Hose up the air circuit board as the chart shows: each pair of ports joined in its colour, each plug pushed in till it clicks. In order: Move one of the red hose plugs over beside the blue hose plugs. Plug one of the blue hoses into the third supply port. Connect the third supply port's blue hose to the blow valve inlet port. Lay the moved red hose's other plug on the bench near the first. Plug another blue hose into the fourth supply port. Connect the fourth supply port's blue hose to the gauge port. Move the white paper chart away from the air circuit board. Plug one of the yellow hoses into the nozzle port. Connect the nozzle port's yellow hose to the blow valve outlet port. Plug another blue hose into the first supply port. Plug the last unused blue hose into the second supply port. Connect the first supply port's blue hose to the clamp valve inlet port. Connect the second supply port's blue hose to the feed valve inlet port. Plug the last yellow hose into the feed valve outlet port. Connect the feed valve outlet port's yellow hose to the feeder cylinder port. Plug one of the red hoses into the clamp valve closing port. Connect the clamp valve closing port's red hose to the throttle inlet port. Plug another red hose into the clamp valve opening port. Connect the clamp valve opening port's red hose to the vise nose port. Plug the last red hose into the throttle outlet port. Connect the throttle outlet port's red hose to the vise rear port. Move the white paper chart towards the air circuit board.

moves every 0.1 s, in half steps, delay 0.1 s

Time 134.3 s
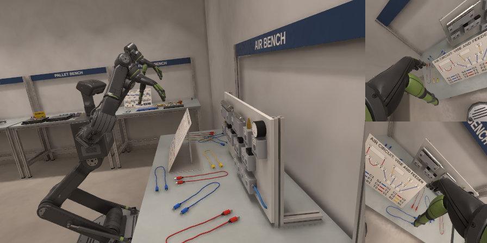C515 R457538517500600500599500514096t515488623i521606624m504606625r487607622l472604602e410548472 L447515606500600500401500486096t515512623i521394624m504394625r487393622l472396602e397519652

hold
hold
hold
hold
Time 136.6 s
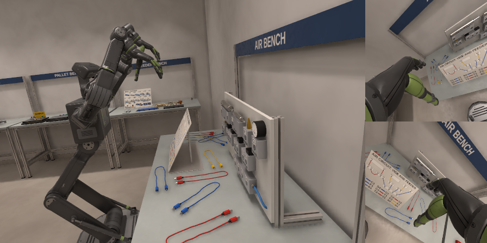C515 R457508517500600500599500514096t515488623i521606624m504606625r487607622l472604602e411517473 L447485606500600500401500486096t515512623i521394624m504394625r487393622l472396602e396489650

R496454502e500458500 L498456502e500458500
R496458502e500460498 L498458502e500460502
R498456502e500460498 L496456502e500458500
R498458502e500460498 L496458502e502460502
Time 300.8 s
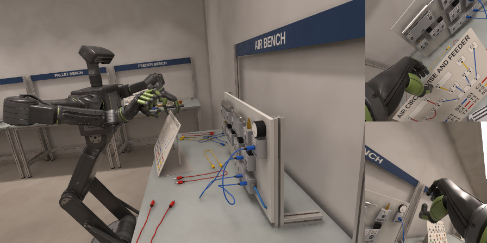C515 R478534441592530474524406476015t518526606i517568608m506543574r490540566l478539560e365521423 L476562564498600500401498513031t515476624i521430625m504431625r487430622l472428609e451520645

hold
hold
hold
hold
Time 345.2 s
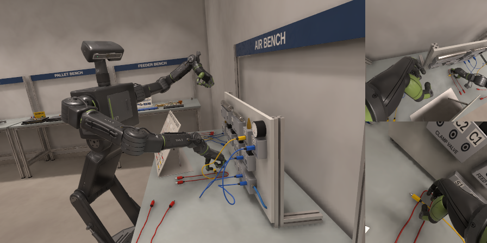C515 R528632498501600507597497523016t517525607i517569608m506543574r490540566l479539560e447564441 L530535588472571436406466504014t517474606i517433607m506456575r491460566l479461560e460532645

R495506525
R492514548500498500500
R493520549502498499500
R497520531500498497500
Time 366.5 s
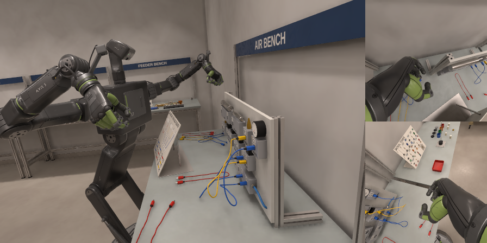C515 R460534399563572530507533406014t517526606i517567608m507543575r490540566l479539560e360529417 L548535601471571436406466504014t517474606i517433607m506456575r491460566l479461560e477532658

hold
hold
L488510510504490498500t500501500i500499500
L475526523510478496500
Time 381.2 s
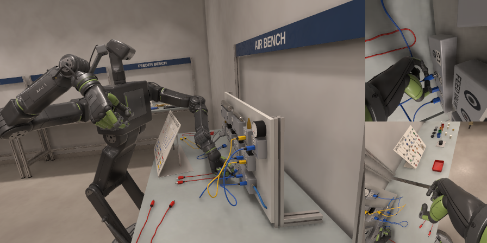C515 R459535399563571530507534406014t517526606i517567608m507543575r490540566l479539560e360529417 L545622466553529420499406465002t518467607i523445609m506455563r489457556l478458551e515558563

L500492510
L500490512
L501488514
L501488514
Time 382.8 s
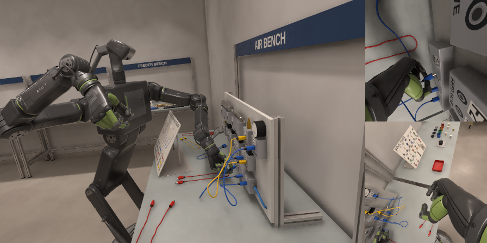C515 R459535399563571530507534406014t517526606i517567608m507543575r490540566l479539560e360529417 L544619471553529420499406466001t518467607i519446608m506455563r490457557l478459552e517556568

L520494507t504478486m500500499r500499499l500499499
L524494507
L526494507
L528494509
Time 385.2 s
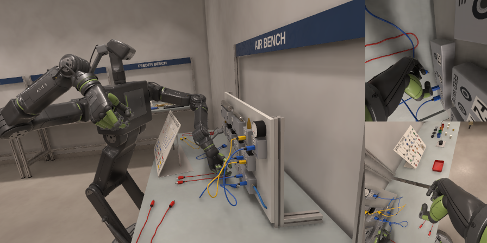C515 R459535399563571530507534406014t517526606i517567608m507543575r490540566l479539560e360529417 L543619469553529420499406465011t518471606i517434607m506456574r490459563l478460558e516556566

Lt500492500i501505500r500501503
Lt500496500
Li501505500
Lt500499500i500505500
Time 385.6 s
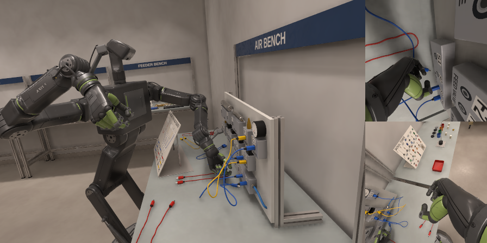C515 R459535399563571530507534406014t517526606i517567608m507543575r490540566l479539560e360529417 L543619469553529420499406466004t518466607i518438608m506457574r490460566l479461559e516556566

hold
Lt500498500i500503500
Lt500498500
Lt500501499
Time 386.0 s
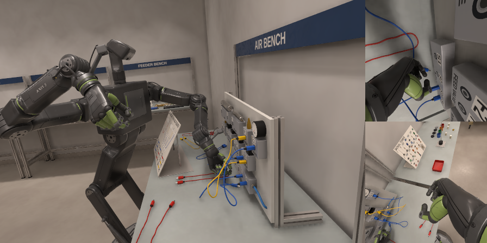C515 R459535399563571530507534406014t517526606i517567608m507543575r490540566l479539560e360529417 L543619469553529420499406466000t518464607i518443608m506457574r490460566l479461559e516556566

Lt500496497i501506497m500500499r500500499l500499499
Lt500500499i500501500m500500501r500499500l500499500
Lt501495498i501505498m500500499r500500499l500500499
Lt500502501i500498501m500500501r500500501l500500501
L502498502t500497499i500503498m500500499r500500499l500500499
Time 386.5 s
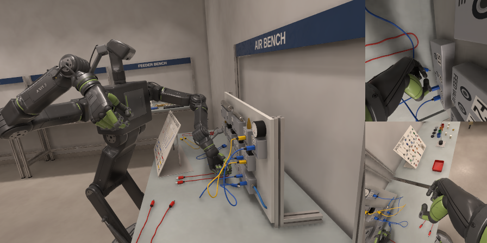C515 R459535399563571530507534406014t517526606i517567608m507543575r490540566l479539560e360529417 L543619469553529420499406466000t518462605i519446607m506457573r490460565l479461559e516556566

L508498502t499501502i499497502m500500501r500500501l500500501
L512498502
L514498503
L514498503i500499500
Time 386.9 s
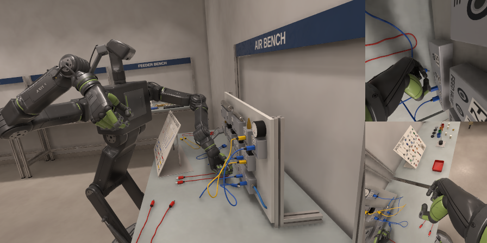C515 R459535399563571530507534406014t517526606i517567608m507543575r490540566l479539560e360529417 L545619469553529420499406465000t517463606i519444608m506457574r490460566l478461559e516556566

L510498504
L504496502
hold
L492498502
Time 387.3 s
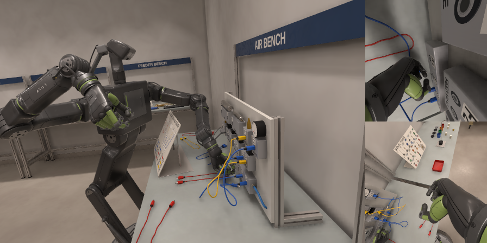C515 R459535399563571530507534406014t517526606i517567608m507543575r490540566l479539560e360529417 L547619469553529420499406465000t517463607i519444608m506457574r490460566l478461560e516556566

L480498503
L480498503
hold
hold
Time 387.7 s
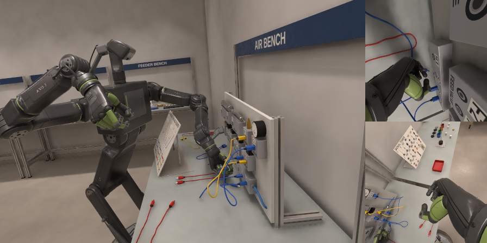C515 R459535399563571530507534406014t517526606i517567608m507543575r490540566l479539560e360529417 L544619469554529421499406465000t517463607i519444608m506457574r490460566l478461560e516556567

L496496504t501501500i500499500
L485490513502500500500t500511500i498488500
L473478525504500500500
L463454531514500501500
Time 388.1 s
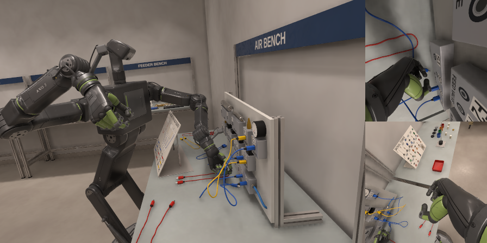C515 R459535399563571530507534406014t517526606i517567608m507543575r490540566l479539560e360529417 L542618471554530421499407464006t517468607i518438608m506457574r490460566l478461560e517555569

L457430530522500501500e512438494
L457416528528502499500
L461414527530504497500t500501500
L459418532528508493500
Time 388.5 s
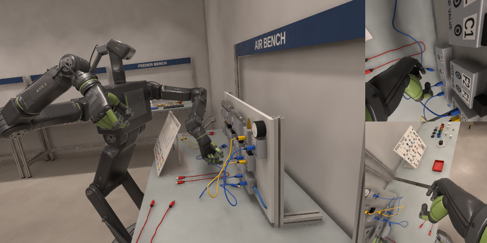C515 R459534399563571530507534406014t517526606i517567608m507543575r490540566l479539560e360529417 L533604477553542426498414450014t517474607i517432608m506457574r490460566l478461560e519541568

L456426542522512489500
L460438547517514487500
L466452545512512490500
L475464535510510492500
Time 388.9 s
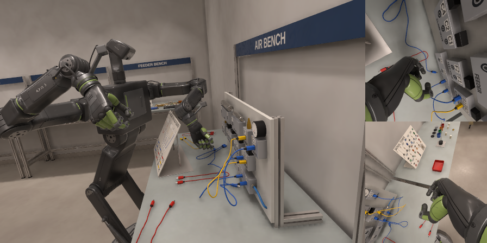C515 R459535399563571530507534406014t517526606i517567608m507543575r490540566l479539560e360529417 L524590485550549428487423438015t517474607i517432608m506457574r490460566l478461560e520531570

L483474523508506494500
L492484512
L496492504
L498498502500500500500
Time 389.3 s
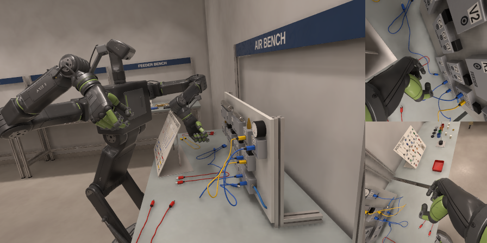C515 R459535399563571530507534406014t517526606i517567608m507543575r490540566l479539560e360529417 L521586489549551429482426435015t517474607i517432608m506457574r490460566l478461560e520528571

hold
hold
hold
B502497500
B505489500
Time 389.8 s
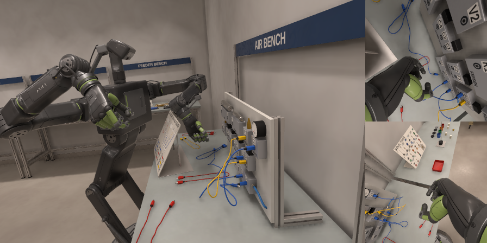C515 R459534399563571530507534406014t517526606i517567608m507543575r490540566l479539560e360529417 L521586489549551429482426435015t517474607i517432608m506457574r490460566l478461560e520528571

L500498500 B511477500
B516465500
B520456500
B521451500
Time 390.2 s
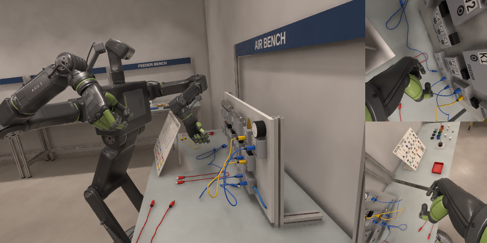C515 R459534388563572530507533406014t517526606i517567608m507543575r490540566l479539560e360529402 L522585478549550429482426435015t517474607i517432608m506457574r490460566l478461560e520528556

B522451500
B520455500
B517462500
B513472500
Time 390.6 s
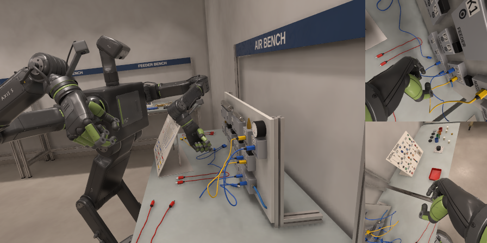C515 R459535363563571531507534406014t517526606i517567608m507543575r490540566l479539560e360529381 L521586454549551429482426435015t517474607i517432608m506457574r490460566l478461560e521528535

B508484500
hold
hold
hold
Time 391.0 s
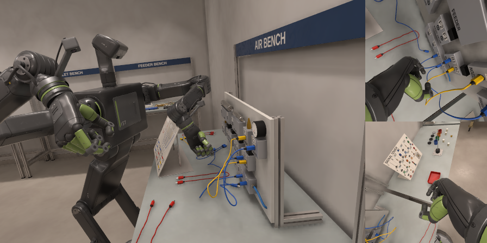C515 R459535358563571530507534406014t517526606i517567608m507543575r490540566l479539560e360529376 L522586448549551429482426435015t517474607i517432608m506457574r490460566l478461560e521528531

hold
hold
hold
hold
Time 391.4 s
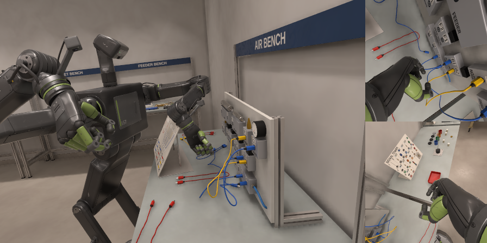C515 R459535358563571530507534406014t517526606i517567608m507543575r490540566l479539560e360529377 L522586448549551429482426435015t517474607i517432608m506457574r490460566l478461560e521528530

hold
hold
L500494512508504506500
L499492522520508513500
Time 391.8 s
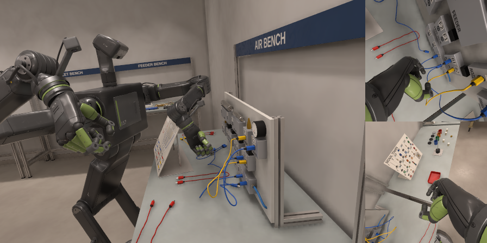C515 R459534358563571530507533406014t517526606i517567608m507543575r490540566l479539560e360529376 L521586449548551429482426435015t517474607i517432608m506457574r490460566l478461560e521527531

L502494540529518517500
L506502556535528521500
R500498504 L514520565535534521500
L519540567533538515500
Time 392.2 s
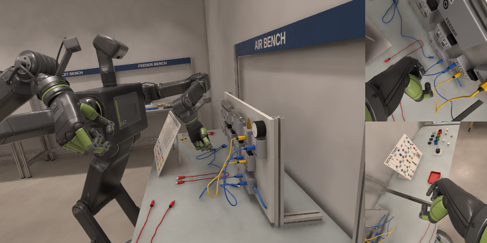C515 R459535358563571530507534406014t517526606i517567608m507543575r490540566l479539560e360529376 L522586458529572437480440422015t517474607i517432608m506457574r490460566l478461560e522524539

L528562559534536505500
L532576545534532493500
L537586531535524483500
L539590520535514475500
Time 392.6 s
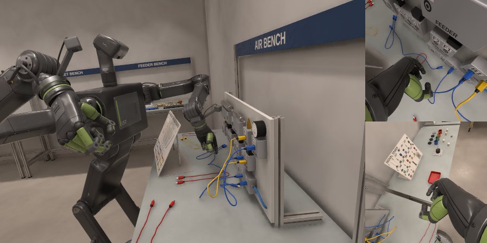C515 R459535358563571530507534406014t517526606i517567608m507543575r490540566l479539560e360529376 L528602470515586452460461417015t517474607i517432608m506457574r490460566l478461560e522529540

L540592510537506469500
L538590501537502469500
L528580499531500473500e477574427
R498496504 L518566499525498479500e474570441
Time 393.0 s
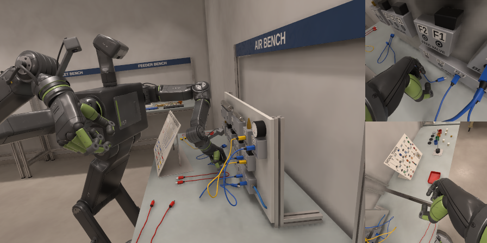C515 R459535358563571530507534406014t517526606i517567608m507543575r490540566l479539560e360529376 L537622472531592476452493413015t517474607i517432608m506457574r490460566l478461560e519542524

L510546500515498487500e480548459
L504528500508500492500
L500514502
L500506502
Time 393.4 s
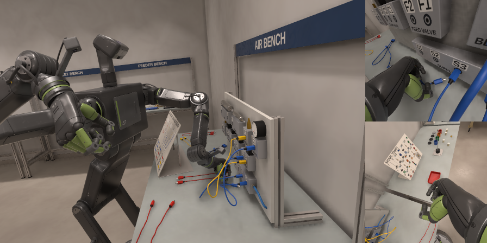C515 R459535358563571530507534406014t517526606i517567608m507543575r490540566l479539560e360529376 L540631472539591486452507412015t517474607i517432608m506457574r490460566l478461560e516549518

hold
hold
hold
hold
hold
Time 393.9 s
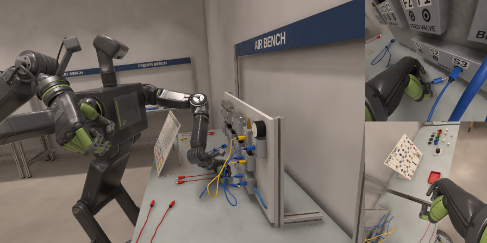C515 R459535358563571530507534406014t517526606i517567608m507543575r490540566l479539560e360529376 L540632472539591486452507412015t517474607i517432608m506457574r490460566l478461560e516549518

L498498500
hold
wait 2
L515510485498500500500e492524496
L529524471496500502500e486538491
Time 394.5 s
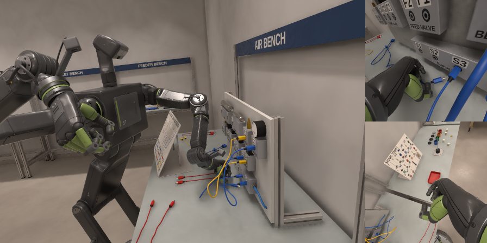C515 R459535358563571530507534406014t517526606i517567608m507543575r490540566l479539560e360529376 L540632471539591486452506412015t517474607i517432608m506457574r490460566l478461560e515551517

L527528477496502504500
L519524487496502502500
L508520494
L502516500
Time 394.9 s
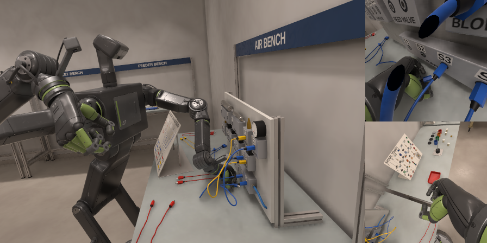C515 R459535358563571530507534406014t517526606i517567608m507543575r490540566l479539560e360529376 L545638466537591483452503413015t517474606i517432608m506457574r490460566l478461560e513556515

L500510502
hold
hold
Lt500497502i501505500
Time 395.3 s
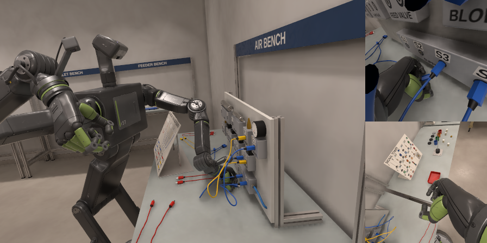C515 R459534358563571530507533406014t517526606i517567608m507543575r490540566l479539560e361529376 L545638466537591483451503413014t518473605i517432608m506457574r490460566l478461560e513556515

L502506504
L502504504i501505500
Lt499498501i500505500
Lt499498501i500505500
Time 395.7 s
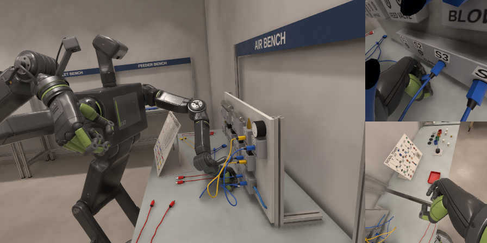C515 R459535358563571530507534406014t517526606i517567608m507543575r490540566l479539560e361529376 L545638465537591482451503413009t518471606i518437608m506457574r490460566l478461560e513556515

Lt499498501i500505500
L500500506t500497501i501505500
L500492506t500497501i501505500
L500484506i500503500
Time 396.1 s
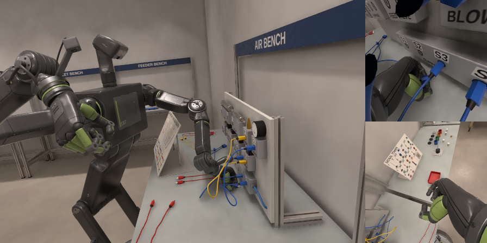C515 R459535358563571530507534406014t517526606i517567608m507543575r490540566l479539560e361529376 L546638466537591483451503413004t518468606i518442608m506457574r490460566l478461560e513556515

L498474504500500500500t500493496i501507495m500500499r500500498l501500499
L498470502t501488493i502512492m500500497r500500497l501500497
L500468502t501491495i502509494
L500480502t501490495i502510495m500500497r500500497l501500497
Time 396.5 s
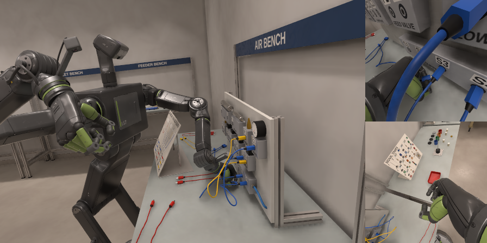C515 R459535358563571530507534406014t517526606i517567608m507543575r490540566l479539560e360529376 L546633466537591483451503413001t518466606i519444607m506457572r490460564l479461558e514552516

Lm500500497r500500497l501500497
Lm500500497
Lt501490495i502511495m500500497r500500497l500500498
Lm500500497l500500498
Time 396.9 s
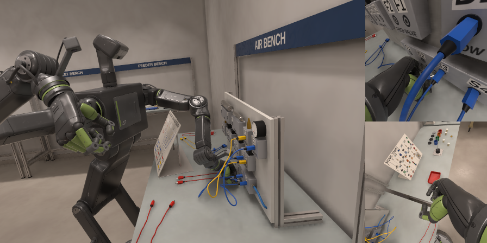C515 R459535358563571530507534406014t517526606i517567608m507543575r490540566l479539560e360529376 L546632466537591483451503413001t518466606i519444608m506457569r490460561l479461555e515552517

hold
Lt501489495m500500497r500499497l500499498
L498494502t500490495m500500497
L492478502498496502500t500492496i500509496
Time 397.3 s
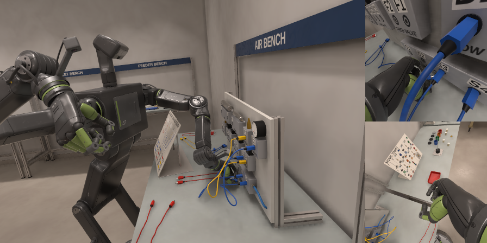C515 R459535358563571530507534406014t517526606i517567608m507543575r490540566l479539560e360529376 L546632466537591483451503413001t518466607i521444608m506457565r490459558l479460552e515552517

L480462503494490502500t500493496i499508496m500499498r500499499l500499499
L456452502488478504500t500494497i499507497
L434452503480466505500m500498499r499499499l500499499
L438460512472464505500r499499499
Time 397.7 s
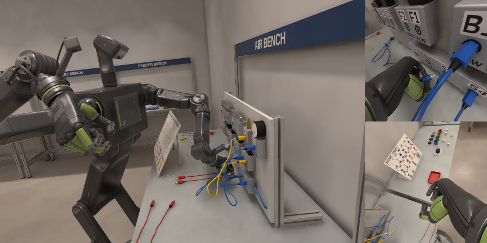C515 R459535358563571530507534406014t517526606i517567608m507543575r490540566l479539560e360529376 L539624466537591481462496408002t518466607i518444609m506456563r490458557l478459551e516548519

L453474520466466503500t500493497
L477488533460468500500i502508495r500499499
L496496546458470500500t501492496i502509495
L516502561458470500500t501491496
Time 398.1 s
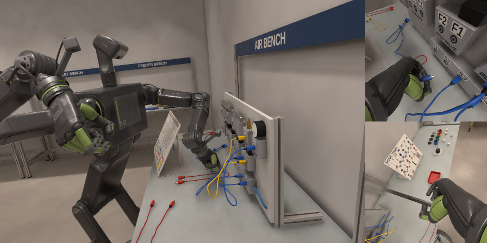C515 R459535358563571530507534406014t517526606i517567608m507543575r490540566l479539560e360529376 L531619470542585467485470406002t518466607i519444609m506455562r490458556l478459551e520549533

L525508567460470502500t501494497i501507497r500499500
L532510559468472503500t500496498i500505498m500501501l500500501
L532508545478476503500m500501502r500500501
L529506527488482504500r500501502l501500502
